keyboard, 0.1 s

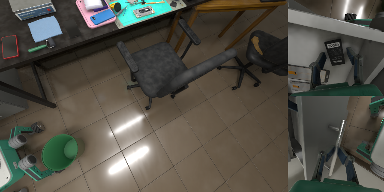R -1137 871 -65, -32 76 56, 38 64 -67, 8. L -1119 884 95, 0 100 0, 81 0 -59, 59. Base. Camera 895, 9 94 31, 100 -10 0

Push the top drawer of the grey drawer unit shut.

R> x7
